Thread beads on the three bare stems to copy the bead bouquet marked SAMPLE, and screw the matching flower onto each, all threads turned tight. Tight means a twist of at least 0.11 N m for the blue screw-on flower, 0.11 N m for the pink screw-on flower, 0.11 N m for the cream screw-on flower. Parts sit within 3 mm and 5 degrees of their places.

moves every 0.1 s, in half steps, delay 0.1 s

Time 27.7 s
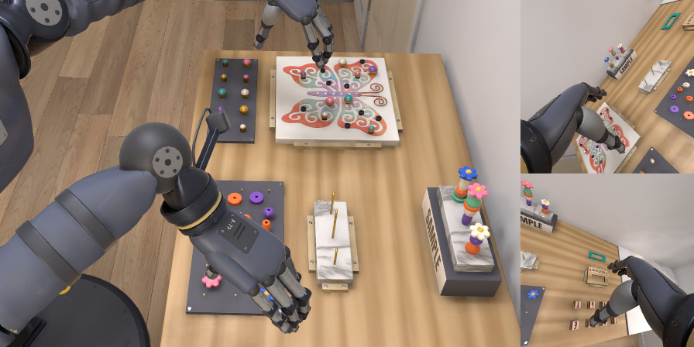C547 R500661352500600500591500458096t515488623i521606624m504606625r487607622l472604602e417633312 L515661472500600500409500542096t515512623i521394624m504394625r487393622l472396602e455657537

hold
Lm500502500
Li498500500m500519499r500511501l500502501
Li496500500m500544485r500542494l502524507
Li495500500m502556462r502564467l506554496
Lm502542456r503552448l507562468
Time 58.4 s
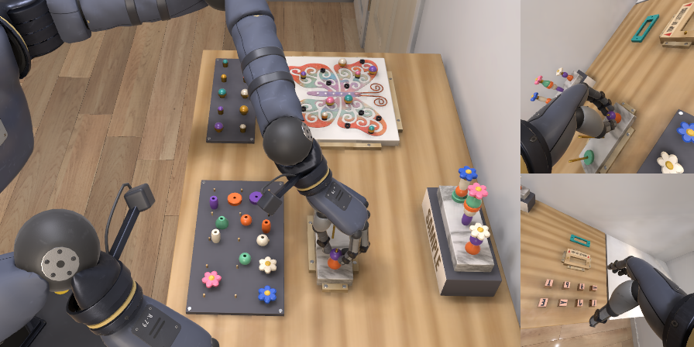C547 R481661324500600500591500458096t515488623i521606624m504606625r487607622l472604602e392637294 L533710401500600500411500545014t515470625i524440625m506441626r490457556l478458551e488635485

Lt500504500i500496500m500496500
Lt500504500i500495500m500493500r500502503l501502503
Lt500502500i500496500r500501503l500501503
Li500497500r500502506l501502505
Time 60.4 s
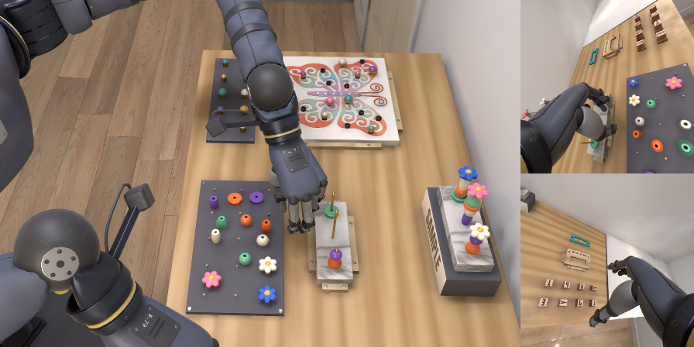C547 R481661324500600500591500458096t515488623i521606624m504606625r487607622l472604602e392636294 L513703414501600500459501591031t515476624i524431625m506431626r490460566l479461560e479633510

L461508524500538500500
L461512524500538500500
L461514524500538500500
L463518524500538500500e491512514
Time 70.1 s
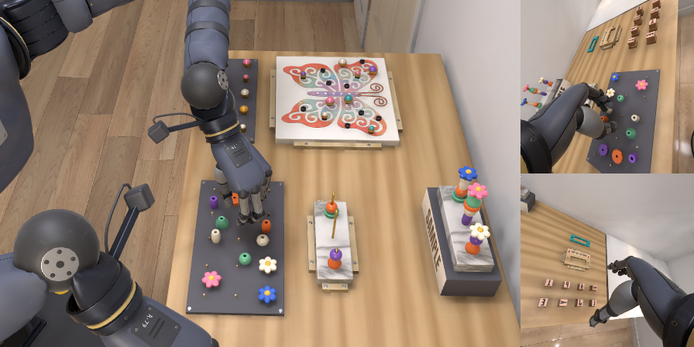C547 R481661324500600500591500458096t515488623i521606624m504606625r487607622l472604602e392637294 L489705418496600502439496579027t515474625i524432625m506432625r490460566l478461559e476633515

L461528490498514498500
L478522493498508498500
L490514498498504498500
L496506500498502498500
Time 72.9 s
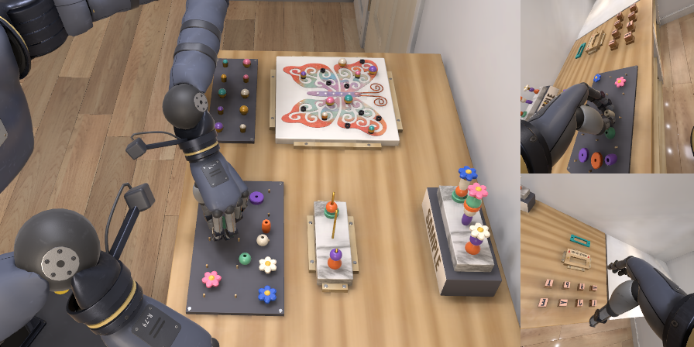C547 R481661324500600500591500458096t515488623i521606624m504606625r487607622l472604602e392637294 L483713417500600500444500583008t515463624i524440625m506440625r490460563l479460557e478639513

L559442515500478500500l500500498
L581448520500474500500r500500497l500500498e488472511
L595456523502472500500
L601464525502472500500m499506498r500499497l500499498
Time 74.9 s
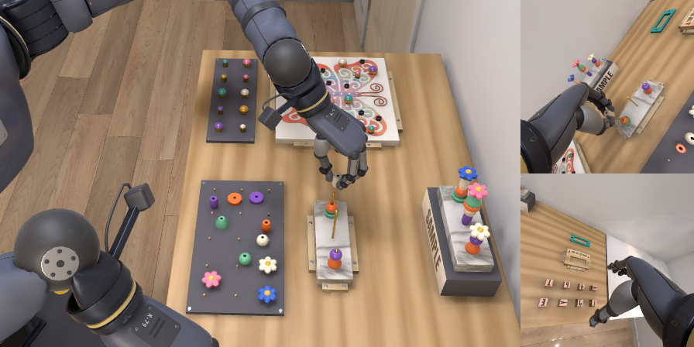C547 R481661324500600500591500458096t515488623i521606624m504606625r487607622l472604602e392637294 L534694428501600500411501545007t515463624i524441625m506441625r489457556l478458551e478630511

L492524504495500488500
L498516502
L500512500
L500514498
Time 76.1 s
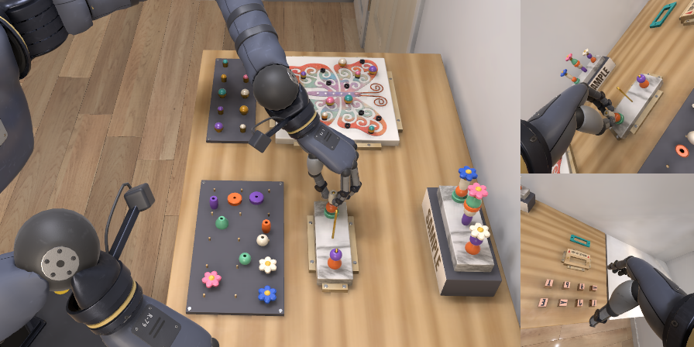C547 R481661324500600500591500458096t515488623i521606624m504606625r487607622l472604602e392637294 L533706429507600497411508545008t515463624i524441625m506441625r489457556l478458551e478635513

Lt500502500i500498500m500498500
Lt500503500i500497500m500497500
Lt500504500i500496500m500496500
Lt500506500i500495500m500495500r500500503l500502504
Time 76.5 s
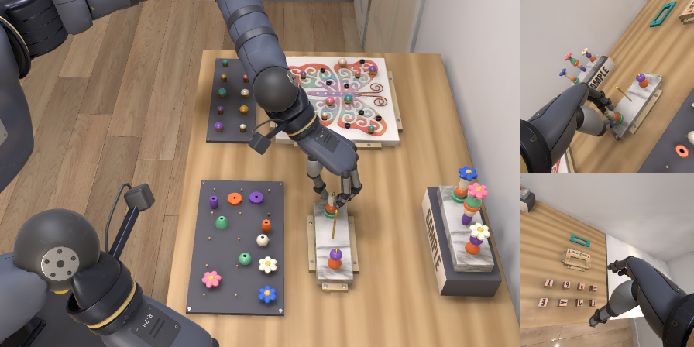C547 R481661324500600500591500458096t515488623i521606624m504606625r487607622l472604602e392637294 L533707429507600497411508545013t515466624i524438625m506438625r489457556l478458551e478635512

Li500498500m501497500r500501504l500501503
Lr500502507l501502506
L500498500r500501504l501500503
L500482500r500499503l500500503
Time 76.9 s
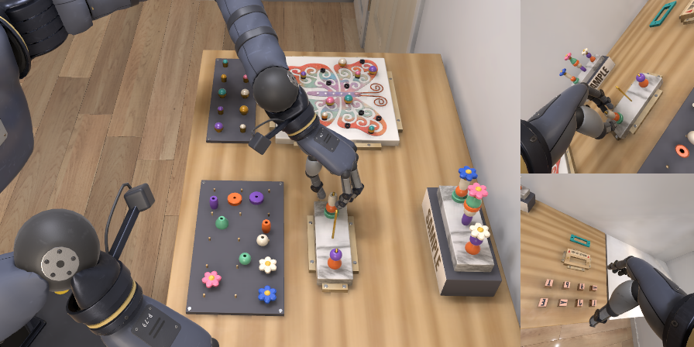C547 R481661324500600500591500458096t515488623i521606624m504606625r487607622l472604602e392637294 L533707429507600497411508545021t515471624i524435625m506434625r490459561l478460556e478635512

L498466500500498502500t500501500i500499500r500500502l500500502
L486456501500492502500
L472456503500486502500r500500502
L452472506500478502500r500500502l501500501
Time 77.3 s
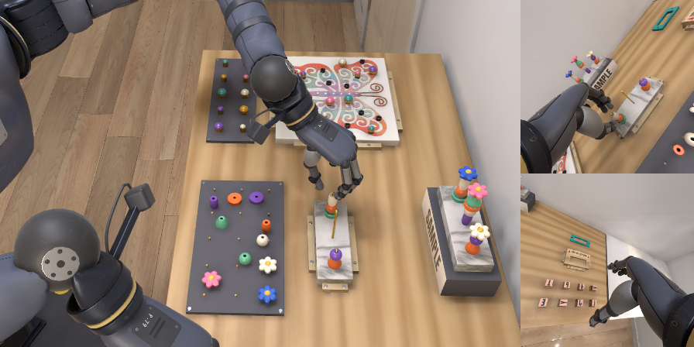C547 R481661324500600500591500458096t515488623i521606624m504606625r487607622l472604602e392637294 L531700429507600497409507541023t515472624i524434625m506434625r490459564l478460558e477634513

L436492507500470502500
L430502507498466502500r500501501e498494502
L430506507498466504500l500501501
L428510507500466504500
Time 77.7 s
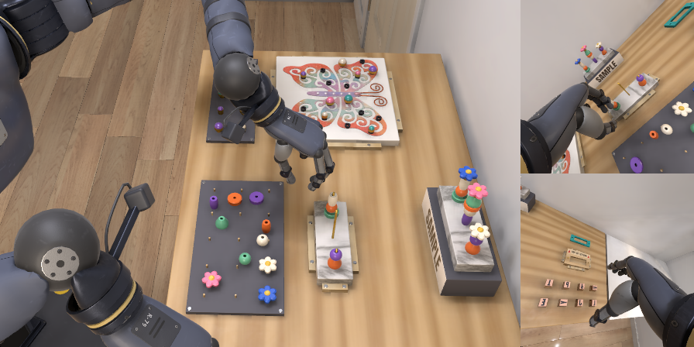C547 R481662324500600500591500458096t515488623i521606624m504606625r487607622l472604602e392637294 L518698431506600497402506521023t515472624i524434625m507434625r490459566l479460559e476632515

L428512507500466504500
L428514507500466502500
L430516507500466502500e518498467
L430518507500466504500e520498463
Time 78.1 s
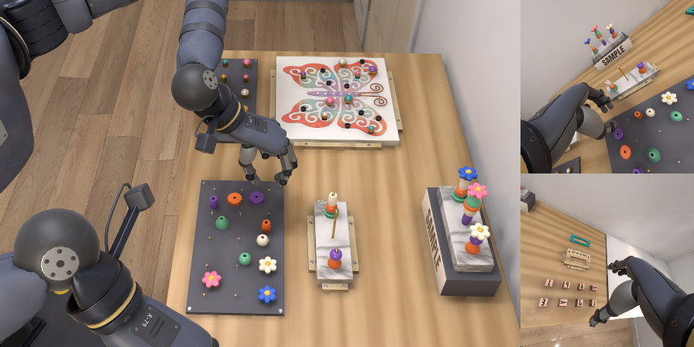C547 R481661324500600500591500458096t515488623i521606624m504606625r487607622l472604602e392637294 L503700433505600498400505496023t515472624i524434625m507434625r490460566l478461560e477633512

L430520505500466504500e524502457
L430524505500466504500
L434526507502466504500
L446528507502472504500
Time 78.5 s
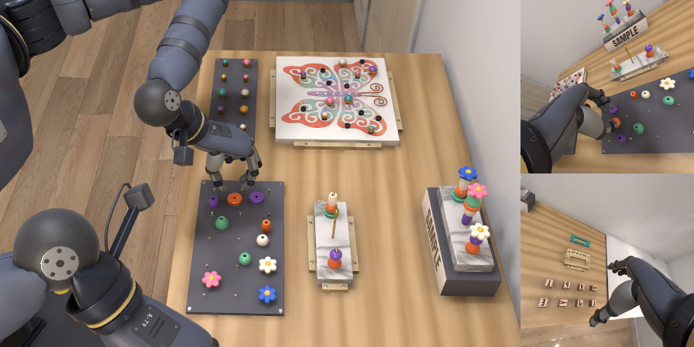C547 R481661324500600500591500458096t515488623i521606624m504606625r487607622l472604602e392636294 L488705435503600498404503471023t515472624i524434625m507434625r490460566l478461560e482633504

L460526504500478502500
L474522501500484502500
L486514501502490502500
L494508500502494504500
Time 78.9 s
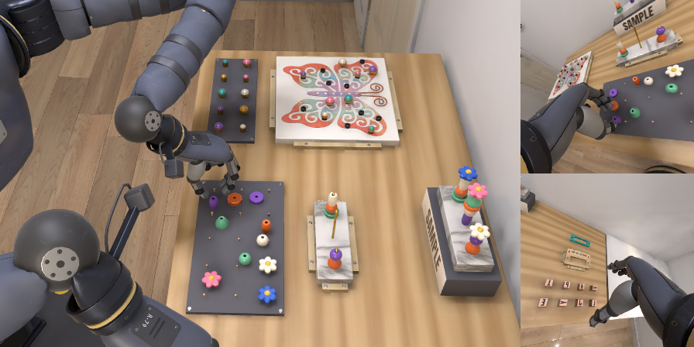C547 R481661324500600500591500458096t515488623i521606624m504606625r487607622l472604602e392636294 L481710435502600499410502457023t515472624i524434625m507434625r490460566l478461560e485638496

L496504500
hold
hold
L500500500500500502500
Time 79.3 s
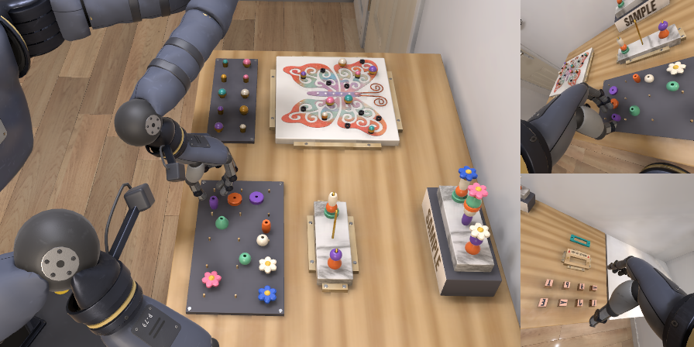C547 R481661324500600500591500458096t515488623i521606624m504606625r487607622l472604602e392636294 L480710436501600500410501455023t515472624i524434625m507434625r490460566l478461560e486639495

hold
hold
hold
L500512502e500500494
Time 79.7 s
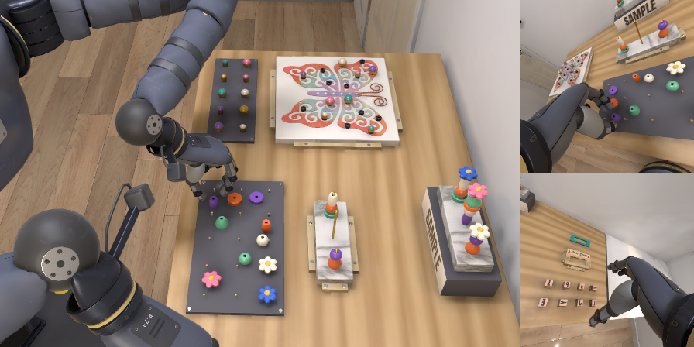C547 R481661324500600500591500458096t515488623i521606624m504606625r487607622l472604602e392636294 L480710435500600500410500455023t515472624i524434625m507434625r490460566l478461560e486639495

L500524502
L500526500
L500522500
L500518500
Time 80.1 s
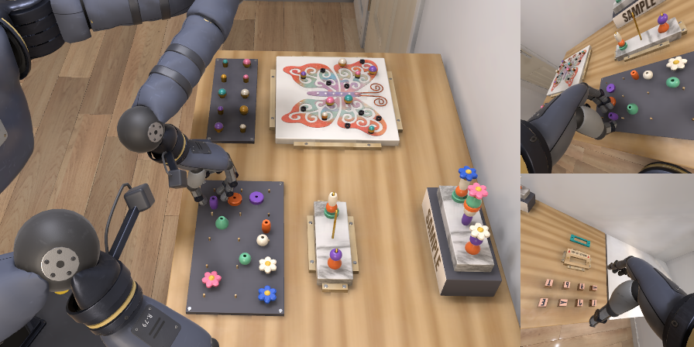C547 R481661324500600500591500458096t515488623i521606624m504606625r487607622l472604602e392637294 L480715436500600500411500455023t515472624i524434625m507434625r490460566l478461560e486640494

L500512500t500496500i499503500m500504500
L500508500t500495500m500505500
L500506500i500504500m500505500
Lt500496500i500503500m500505500
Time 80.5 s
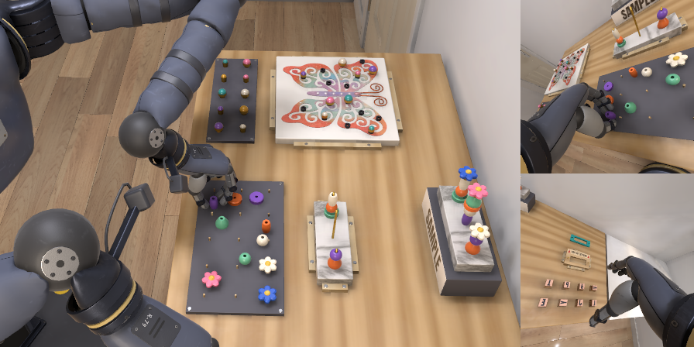C547 R481661324500600500591500458096t515488623i521606624m504606625r487607622l472604602e392637294 L480717436500600500411500455016t515469624i523437625m507438625r490460566l478461560e486642494

Lt500496500i500503500m500505500
Lt500496500i500504500m500505500
Lt500501500m500501500
L500498500t500497499i499500500m500502499
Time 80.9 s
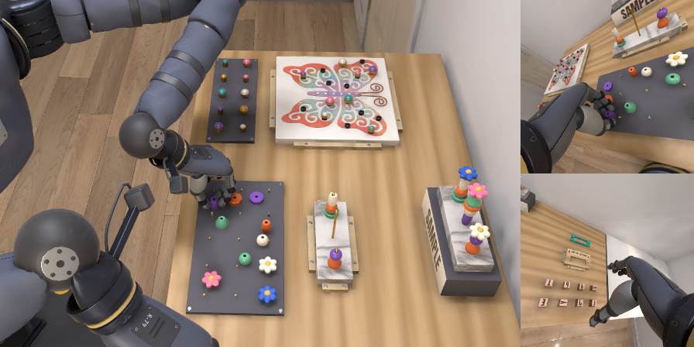C547 R481661324500600500591500458096t515488623i521606624m504606625r487607622l472604602e392637294 L480718436500600500410500455010t515466625i524440625m507442626r490460566l478461560e486642494

L500492500t501492497i499501499m499503498r500500498l501500499
L500484500t501488497i499502499m499505498r500500497l501500497
L500470500500506500500i500504499
L506458498500512500500m500504498r500500497l501499497
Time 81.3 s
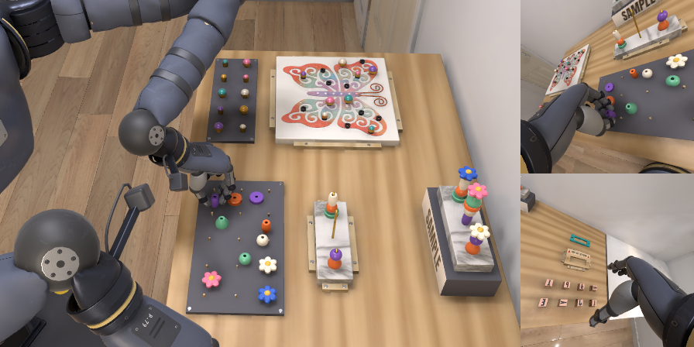C547 R481661324500600500591500458096t515488623i521606624m504606625r487607622l472604602e392637294 L480715436500600500410500456007t516464624i523439625m506444625r490460564l479461558e486641494

L520448491500520500500i499507498r500500497l501499497e489462523
L533444486500526500500t500492497i498508497m500504498e485458529
L551446482500532500500t500491497m500503499r500500497l500500498e482462535
L565452477500534500500l500500498
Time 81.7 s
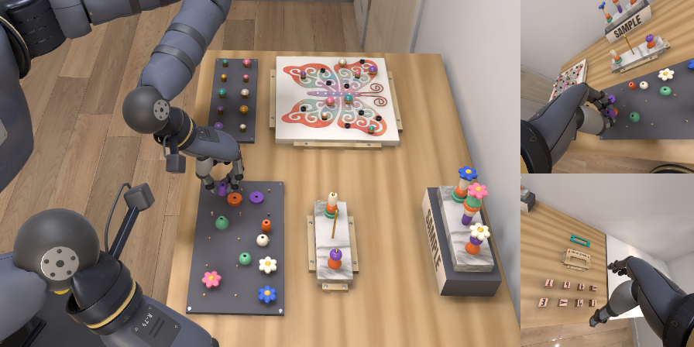C547 R481661324500600500591500458096t515488623i521606624m504606625r487607622l472604602e392637294 L485704433500600500404500471006t515464624i524439625m506445624r490460561l479460555e484634499

L573458475500534498500i499507498r500499497l500500498
L575464472500536498500t500490497l500499498
L577470470498536500500r500499498
L579474470498536500500e492492508
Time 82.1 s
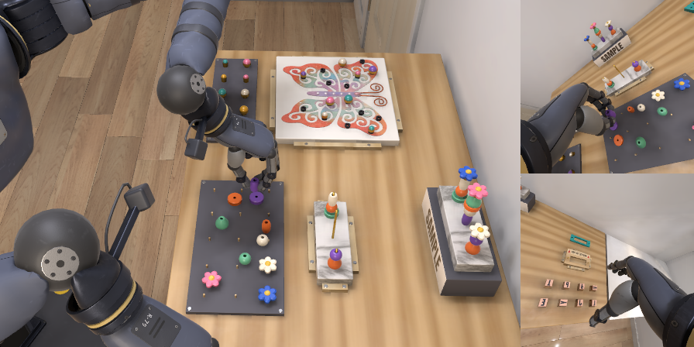C547 R481661324500600500591500458096t515488623i521606624m504606625r487607622l472604602e392636294 L501696427500600501400500497006t515463624i524439625m506445625r490459558l479460552e481630505

L581478470500536498500e496490504
L581482470500536498500i498508498r500499499l500499499e502498494
L581486470498534500500e505500488
L579490470498534500500
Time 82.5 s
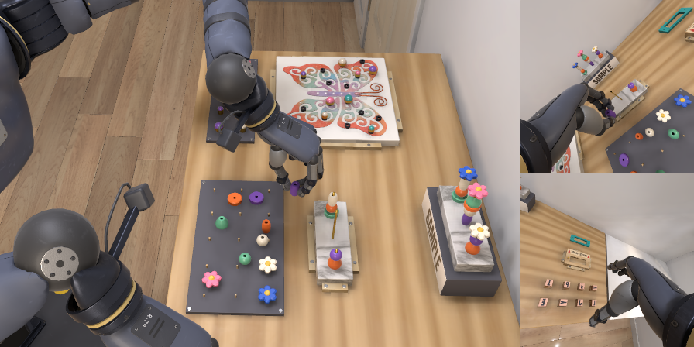C547 R481661324500600500591500458096t515488623i521606624m504606625r487607622l472604602e392637294 L518691421500600501403500522006t515463624i524439625m506445625r490458557l478459551e480629506

L567492475500530500500r500499499
L553496479500524500500
L535498486498516498500
L522502491498510498500
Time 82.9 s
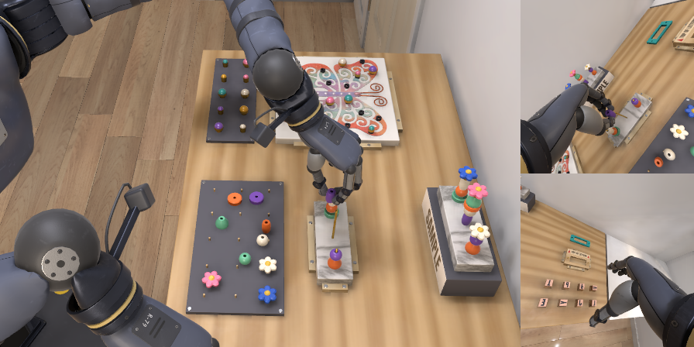C547 R481661324500600500591500458096t515488623i521606624m504606625r487607622l472604602e392637294 L531690416500600500409499541006t515464624i524439626m506445625r490457556l478458551e482629502

L510502496
L506500498500502500500
hold
hold
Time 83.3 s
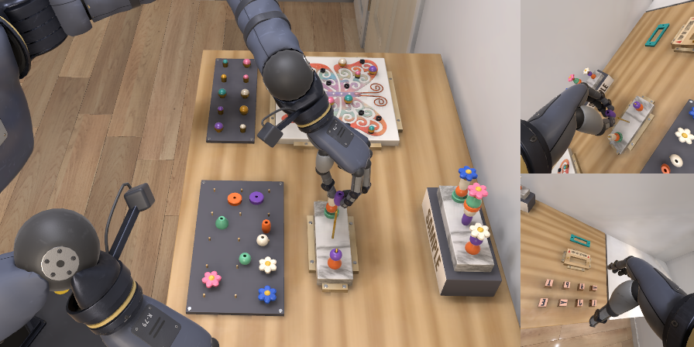C547 R481661324500600500591500458096t515488623i521606624m504606625r487607622l472604602e392637294 L534690415500600500411500545006t515464624i524439626m506445625r490457556l478458551e482630501

hold
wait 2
L498512502
L498524504
L498524502
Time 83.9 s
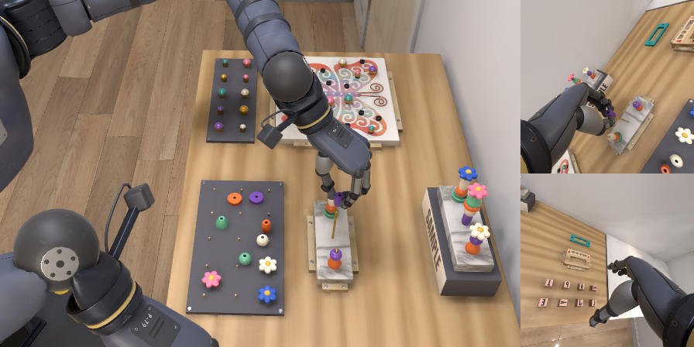C547 R481661324500600500591500458096t515488623i521606624m504606625r487607622l472604602e392637294 L533691415500600500411500545006t515464624i524439626m506445625r490457556l478458551e482630501

L500518500i498509497m500502500
L500514500
L500512500
L500512500
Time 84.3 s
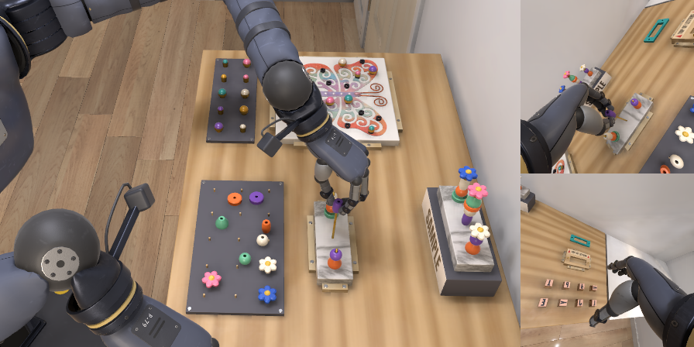C547 R481661324500600500591500458096t515488623i521606624m504606625r487607622l472604602e392637294 L533695415500600500411500545006t515464624i523440626m506445626r490457556l478458551e483632501

L500516500e500500500
L498522502e502502496
L498526500
L498530500
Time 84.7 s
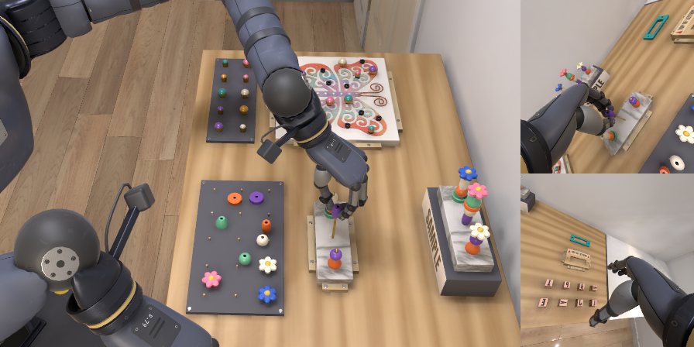C547 R481661324500600500591500458096t515488623i521606624m504606625r487607622l472604602e392637294 L533699415500600500411500545006t515464624i523440626m506445626r490457556l478458551e483633501

L500530500
L500530500
L500530500
L500530500
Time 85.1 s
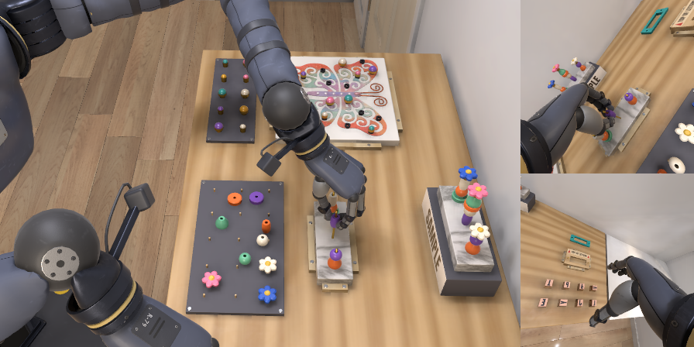C547 R481661324500600500591500458096t515488623i521606624m504606625r487607622l472604602e392637294 L533706415500600500411500545007t514464624i523440626m506445626r490457556l478458551e484636500

L500530502
L500528500
L500528500t501493498i499507498
L500520500t500497499i500502499m500501499
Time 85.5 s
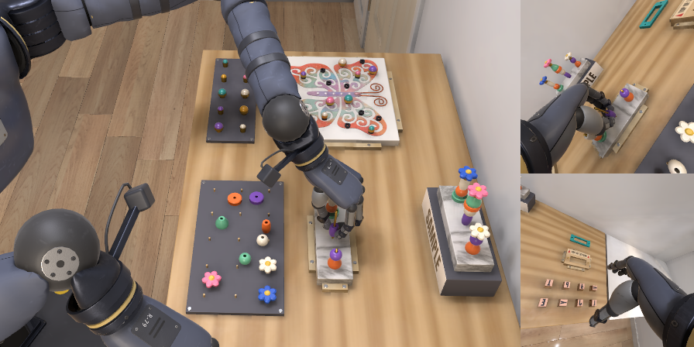C547 R481661324500600500591500458096t515488623i521606624m504606625r487607622l472604602e392637294 L533712415500600500411500545007t514464624i523440626m506445626r490457556l478458551e484639499

L498510500t500501500i500499500m500499500
Lt500502500i500498500m500497500
Lt500503500i499497500m500496500
L500500500t500504500i499496500m500495500
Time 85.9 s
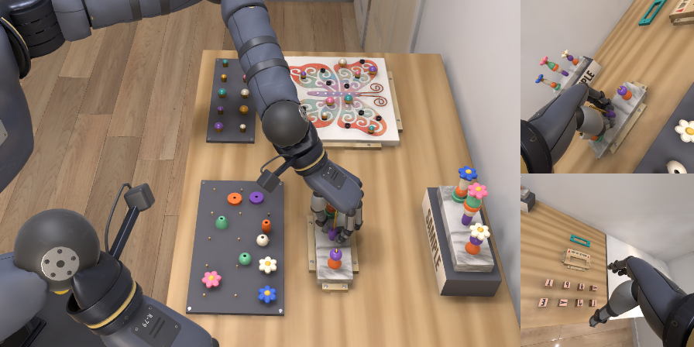C547 R481661324500600500591500458096t515488623i521606624m504606625r487607622l472604602e392637294 L533714415500600500411500545010t514466624i524438626m506443625r490457556l478458551e484640499

Lt500505500i500494500m500491500r500500503l500502504
Li501498500m500493500r500501504l500501503
Lt501503500i501500500m501496500r500502507l501502506
L500496500r500501504
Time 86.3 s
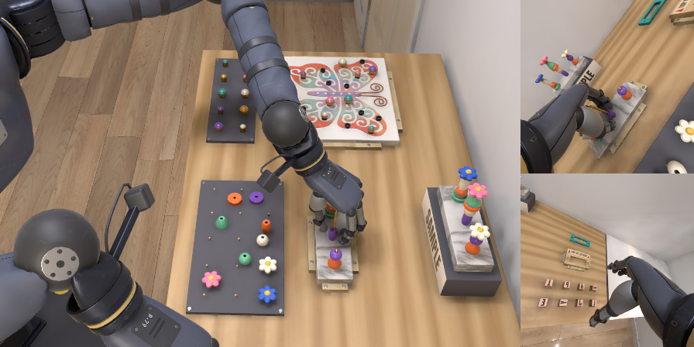C547 R481661324500600500591500458096t515488623i521606624m504606625r487607622l472604602e392637294 L533714415500600500411500545022t514471624i524433626m506434625r490458559l478460554e484640499

L500482500i500501500r499500504l500500503e498482502
L500462500r500500502l500500502
L498440500r500500502l500500502
L496424500t500504500i500496500m500496500r500500502
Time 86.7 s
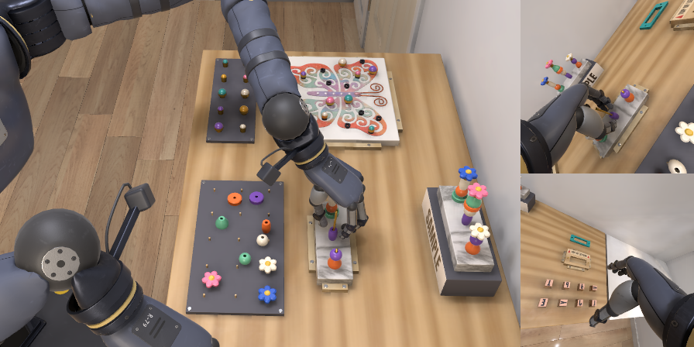C547 R481661324500600500591500458096t515488623i521606624m504606625r487607622l472604602e392637294 L533709415500600500411500545022t515472624i524434626m507434625r490459564l478460558e484638499

L482424501500506500500t500505500r500500502
L460438498500512500500t500504500r500501501
L432476497500518500500r500501501e485486529
L412514496500524502500e487500527
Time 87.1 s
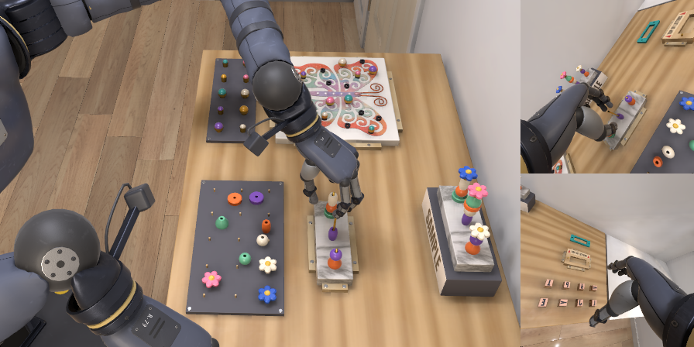C547 R481661324500600500591500458096t515488623i521606624m504606625r487607622l472604602e392637294 L527695415501600500413501550030t515476624i524431626m507430625r490459566l478461559e482632503

L406542496500526502500e489514527
L412554496500526500500e493522520
L430554497500522500500
L450550498500518502500
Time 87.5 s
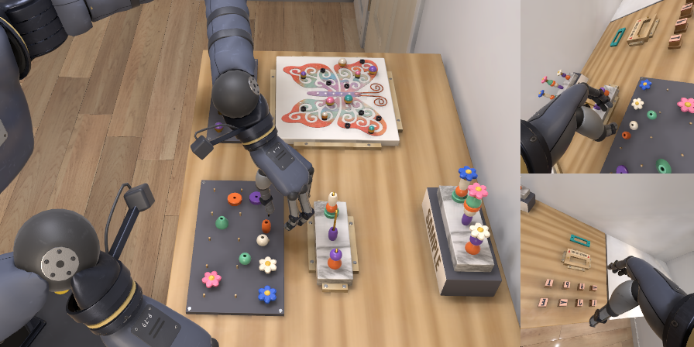C547 R481661324500600500591500458096t515488623i521606624m504606625r487607622l472604602e392637294 L508703415501600500424501565031t515476624i524430626m507430625r490460566l478461559e480634508

L472540499500512502500
L486526499500508500500
L494514500500504500500
L498508500
